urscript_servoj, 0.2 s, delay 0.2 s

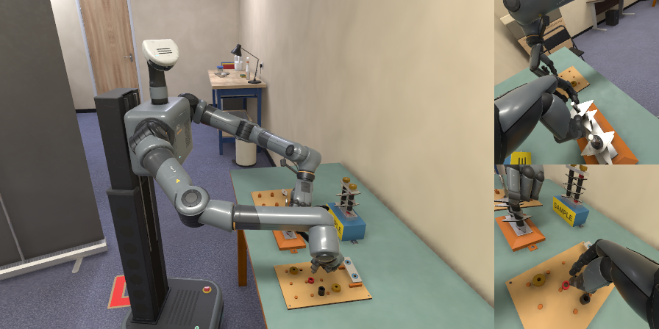R joints 42 52 -29 58 96 -76 -37, 623 -363 67, -28 20 -94, 74 67 -8, 0, tips 16 38 124, 24 54 126, 6 44 75, -13 40 67. L joints 68 13 -57 65 91 -70 -24, 551 -148 116, -27 3 -96, -9 99 6, 12, tips 18 -26 108, 25 -64 110, 6 -45 64, -14 -43 57. Torso joints 667. Base. Camera 478 -1142 754, -8 91 -40, 100 9 0
servoj([0.7345, 0.9078, -0.4994, 1.0128, 1.6721, -1.3284, -0.6509]) # right
rq_move(255) # right
set_thumb([0.016, 0.038, 0.124]) # right
set_index([0.024, 0.054, 0.126]) # right
set_middle([0.006, 0.044, 0.075]) # right
set_ring([-0.013, 0.040, 0.067]) # right
servoj([1.1891, 0.2265, -0.9966, 1.1374, 1.5865, -1.2192, -0.4270]) # left
rq_move(224) # left
set_thumb([0.018, -0.026, 0.108]) # left
set_index([0.025, -0.064, 0.110]) # left
set_middle([0.006, -0.045, 0.064]) # left
set_ring([-0.014, -0.043, 0.057]) # left
set_torso([0.667])
set_base([0.000, 0.000, 0.0000])

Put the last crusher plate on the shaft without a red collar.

servoj([0.7414, 0.8952, -0.4990, 0.9724, 1.6696, -1.3298, -0.6822]) # right
rq_move(209) # right
set_thumb([0.016, 0.023, 0.124]) # right
set_index([0.025, 0.069, 0.125]) # right
set_ring([-0.013, 0.040, 0.066]) # right
servoj([1.2076, 0.2619, -0.9724, 1.1999, 1.5921, -1.2512, -0.3769]) # left
rq_move(212) # left
set_thumb([0.018, -0.024, 0.108]) # left
set_index([0.025, -0.068, 0.109]) # left
set_middle([0.006, -0.045, 0.069]) # left
set_ring([-0.014, -0.042, 0.061]) # left
set_base([0.000, 0.000, -0.0002])
